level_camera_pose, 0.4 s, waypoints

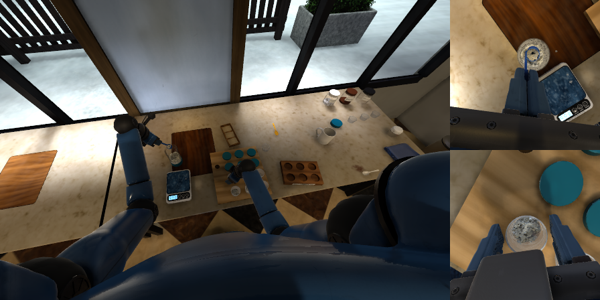R 38 874 376, -28 94 19, 57 0 82, 66. L -334 663 473, 12 94 33, 81 10 -57, 6. Base. Head -10 57. Camera 922, 0 84 54, 100 0 0
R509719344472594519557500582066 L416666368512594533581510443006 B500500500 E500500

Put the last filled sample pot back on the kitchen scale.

R509719344472594519557500582064 L416666368512594533581510443000
